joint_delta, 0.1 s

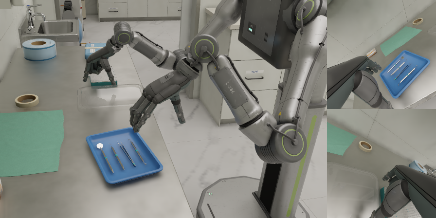R joints 38 3 90 -14 -95 29, 753 -224 52, 0 0 -100, 91 -41 0, 82, tips 18 -13 147, 18 121 149, 7 52 89, -12 48 79, -26 46 71. L joints 28 39 123 37 -107 28, 605 370 171, 0 0 -100, -100 0 0, 114, tips 18 13 147, 25 -124 148, 5 -124 149, -15 -125 145, -33 -123 122. Torso joints 809. Camera 790 1208 666, -20 -86 -47, -98 21 3

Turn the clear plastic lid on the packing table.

R497497499494507502500t500500500i500503499m500500500r500500500l501500500
